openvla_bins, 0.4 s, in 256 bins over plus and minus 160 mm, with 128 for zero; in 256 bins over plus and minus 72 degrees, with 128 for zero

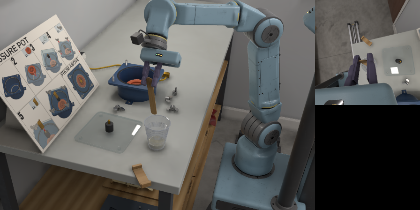R -30 -64 995, -21 97 -13, -95 -17 25, 17. Camera 732, 3 -84 -55

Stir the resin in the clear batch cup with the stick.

141 123 140 99 92 109 2
